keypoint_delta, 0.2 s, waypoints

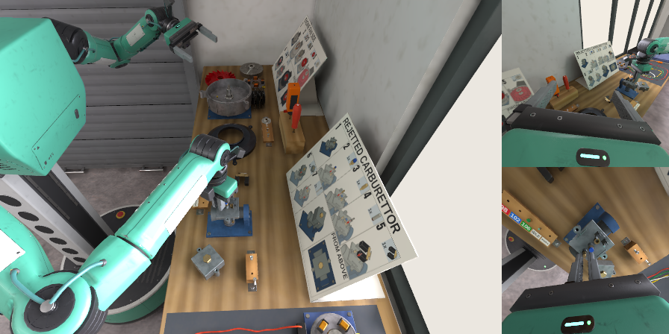R -93 636 421, 0 100 -1, 85 0 -53, 11. L -166 403 891, 77 23 -60, -64 22 -74, 110. Base. Camera 764, 0 75 66, 100 0 0

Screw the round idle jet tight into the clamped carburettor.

R500500500509499495492499507 L500500500500500500500500500 B500500500
